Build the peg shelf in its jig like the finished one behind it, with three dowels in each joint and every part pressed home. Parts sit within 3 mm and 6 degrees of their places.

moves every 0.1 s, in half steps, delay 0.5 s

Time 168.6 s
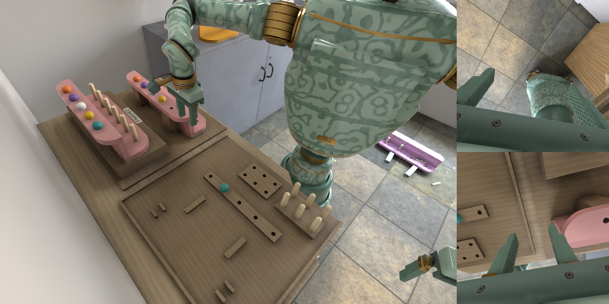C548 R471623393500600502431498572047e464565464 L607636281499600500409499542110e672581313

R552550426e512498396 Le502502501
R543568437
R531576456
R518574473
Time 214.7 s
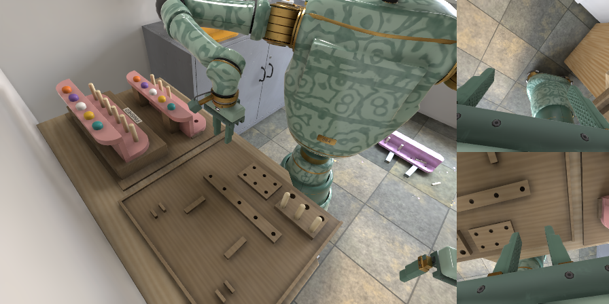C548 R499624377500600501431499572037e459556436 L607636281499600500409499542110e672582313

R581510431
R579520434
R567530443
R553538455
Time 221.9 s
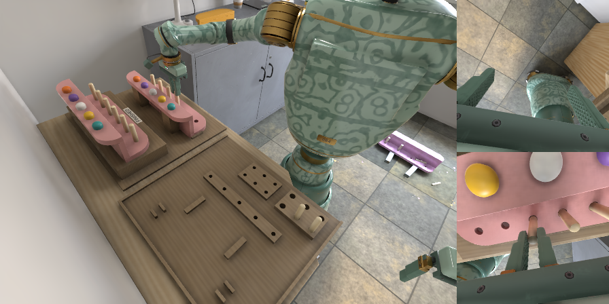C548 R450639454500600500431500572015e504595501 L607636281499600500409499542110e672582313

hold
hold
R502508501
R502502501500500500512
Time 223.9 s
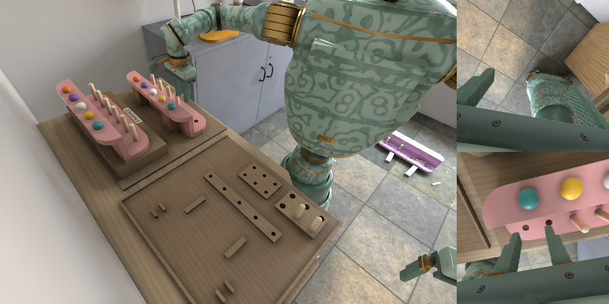C548 R462627428499600500431499572037e488579496 L607636281499600500409499542110e672582313

R567500410
R568498411
R572498414e472458372
R574498418e487458369
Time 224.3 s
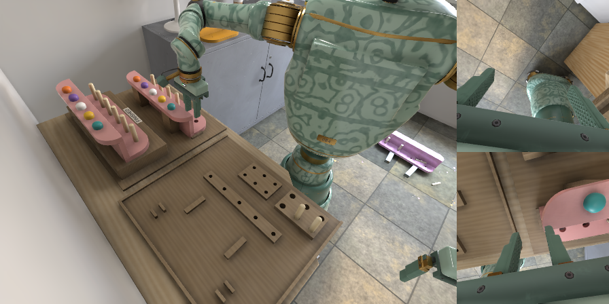C548 R473627407499600501431499572037e472572479 L607636281499600500409499542110e672582313

R575498419e499460370
R578498422e514472374
R580498423e523476376
R583498422
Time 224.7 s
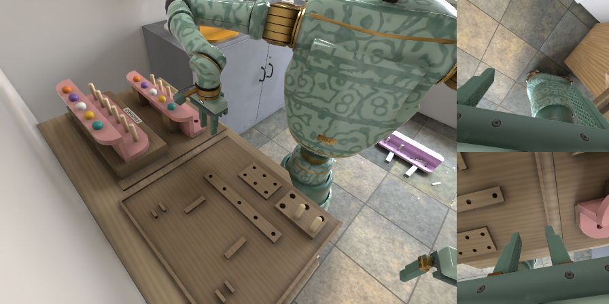C548 R488627388499600501431499572037e461562454 L607636281499600500409499542110e672582313

R583496425496500499500
R585498426
R585500426
R585502426
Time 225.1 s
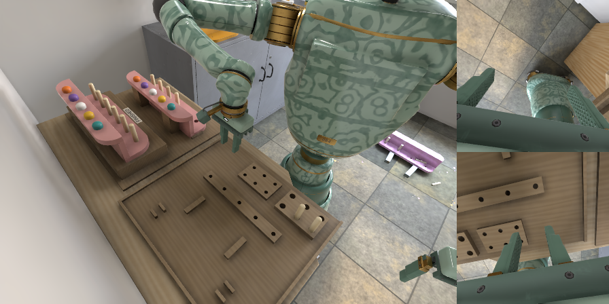C548 R505627371499600501431499572037e461554425 L607636281499600500409499542110e672582313

R583506428
R582510430498500499500
R573520435
R561528444
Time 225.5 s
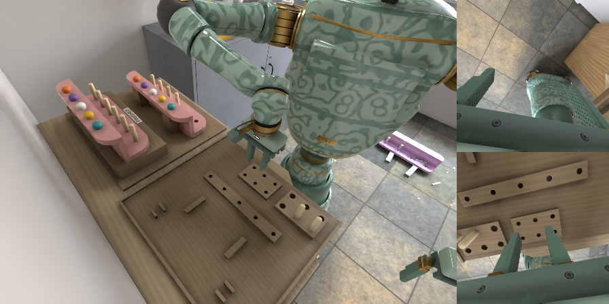C548 R523627355499600500431499572037e470550399 L607636281499600500409499542110e673582313

R541532463
R520530480
R505516491
hold
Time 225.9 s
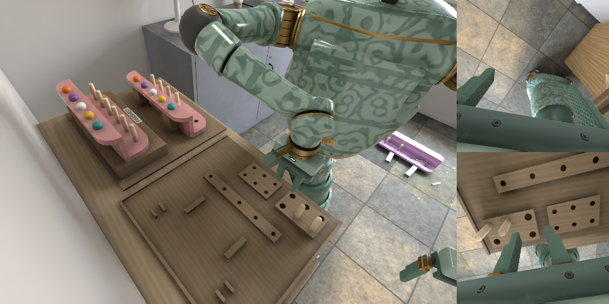C548 R541629340499600501431499572037e486550379 L607636281499600500409499542110e673582313

hold
hold
hold
R499512502
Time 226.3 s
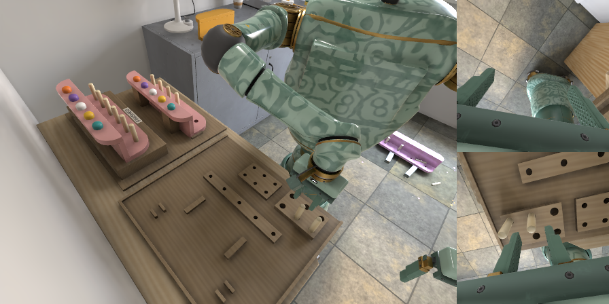C548 R551636332500600500431499572037e495556371 L607636281499600500409499542110e673582313

R499524502
R500528500
R500524500
R500516503
R500506503
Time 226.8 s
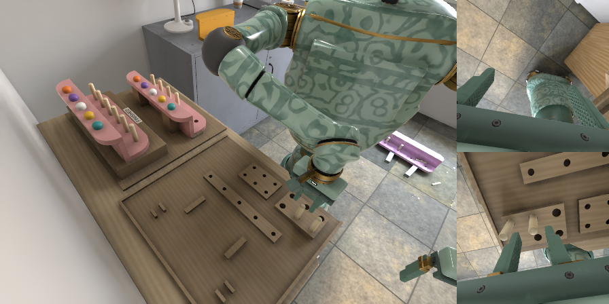C548 R551637331500600500431500572037e495556371 L607636281499600500409499542110e673582313

hold
R500498500500500500464
hold
hold
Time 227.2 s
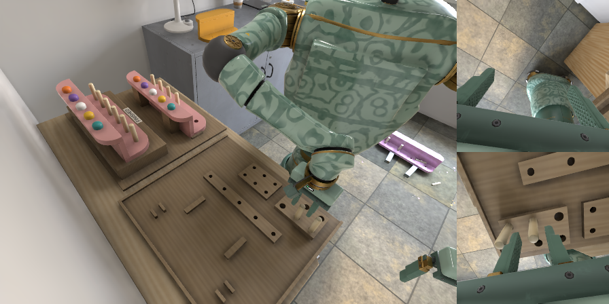C548 R551642331500600500431500572037e496560370 L607636281499600500409499542110e673582313

hold
hold
hold
R502480501
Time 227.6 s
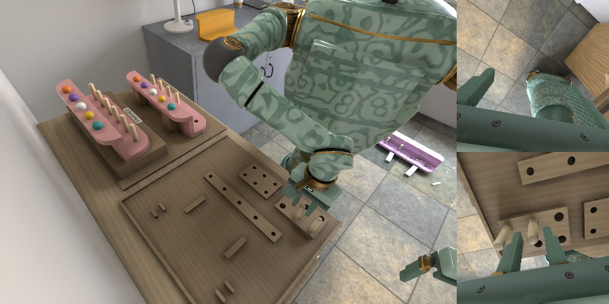C548 R551643331500600500431500572017e496560370 L607636281499600500409499542110e673582313

R499458502
R495436506
R489420511e483454519
R474412523
R459416537
R442432549
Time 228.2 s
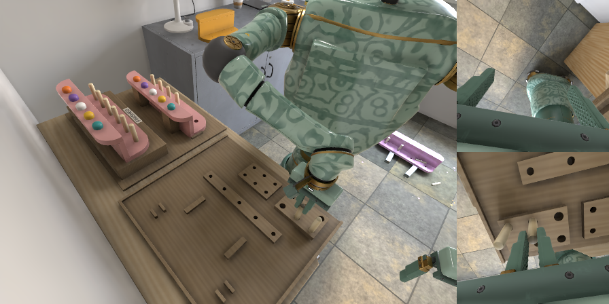C548 R551641331500600500431500572015e496559370 L607636281499600500409499542110e673582313

R429448559
R421466566
R419480569
R418490570
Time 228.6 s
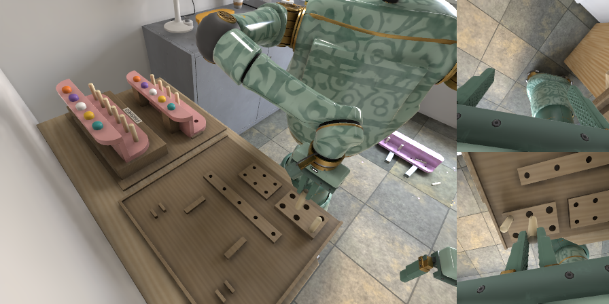C548 R548625334500600499431501572015e491549375 L607636281499600500409499542110e672582313

R418498570
R415500571
R417502572
R419502572
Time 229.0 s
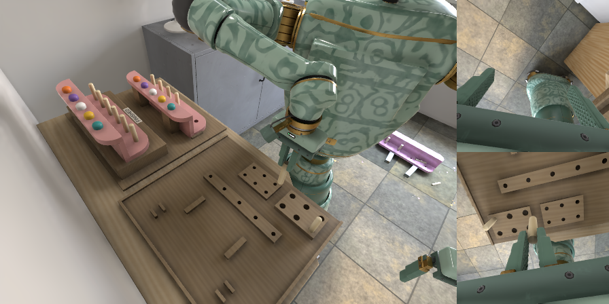C548 R534613345500600499431501572015e478541391 L607636281499600500409499542110e672582313

R421502573
R421500576
R423502580
R426502582
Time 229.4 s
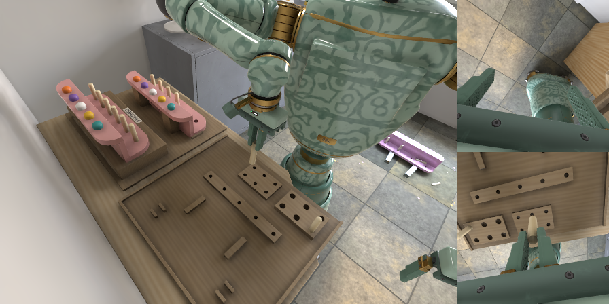C548 R515611360500600499431501572015e466543413 L607636281499600500409499542110e672582313

R430502585
R433502587
R437502588
R442500592
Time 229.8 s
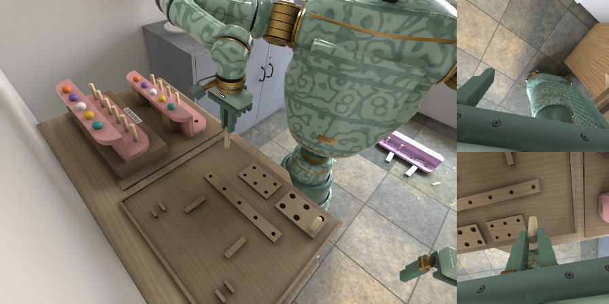C548 R498611376500600499431501572015e460551438 L607636281499600500409499542110e672582313

R448502596
R456504600
R460504601
R465512602e573520572
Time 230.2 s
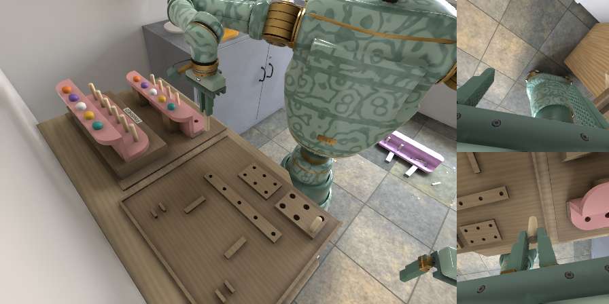C548 R483612394500600499431501572015e464564464 L607636281499600500409499542110e672582313

R466524600e575510566
R469544592
R473562580
R482572557
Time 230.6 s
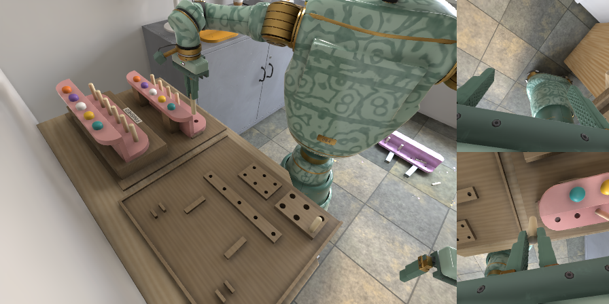C548 R471612414500600498431501572015e476576485 L607636281499600500409499542110e672582313

R489574534
R495562516
R499542507e516514502
R500522503
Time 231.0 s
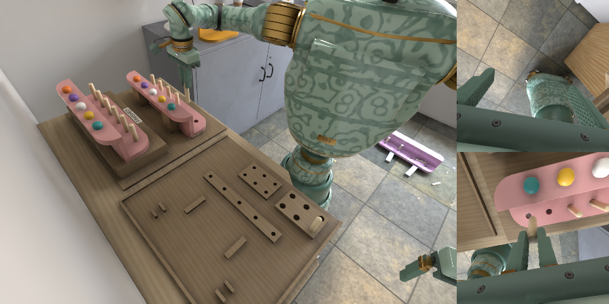C548 R464617435500600499431501572015e493582499 L607636281499600500409499542110e672582313

hold
hold
hold
R500510500
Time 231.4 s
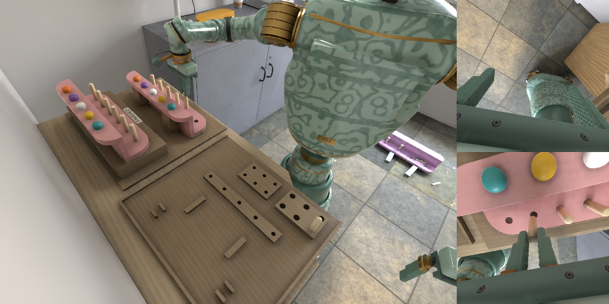C548 R461632443500600499431500572015e503593501 L607636281499600500409499542110e673582313

R498522499e501504498
R500524500e500496500
R500522500
R502522501500500500500
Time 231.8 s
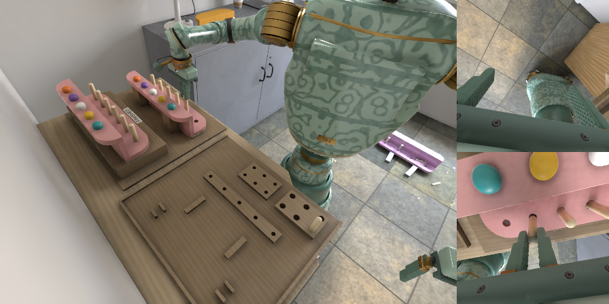C548 R461635443500600499431500572015e503593501 L607636281499600500409499542110e672582313

R500520500e502500501
R500516500
hold
hold
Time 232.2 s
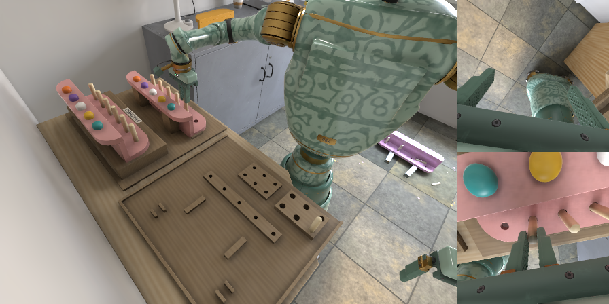C548 R461639443500600500431500572015e504594501 L607636281499600500409499542110e672582313

hold
R502508501
R499502502500500497512
R500500500
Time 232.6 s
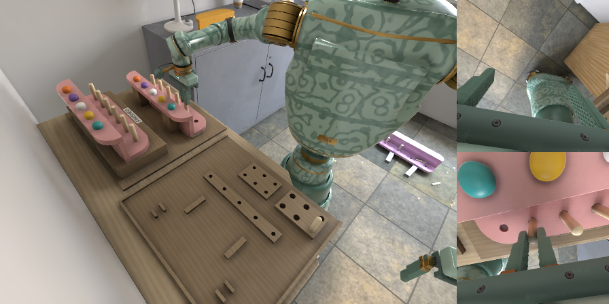C548 R461641443499600500431500572015e504593501 L608636281499600500409499542110e672582313

R502500501500500500500
R502498501
R500494500
R500478500
R502462497500500500510e488474503
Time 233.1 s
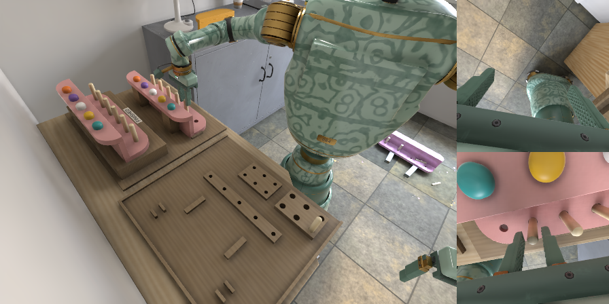C548 R460641443500600499431501572027e504593501 L607636281499600500409499542110e672582313

R509452479e474466498
R517450455e457462487
R525460428e438460472
R533474409e425462457
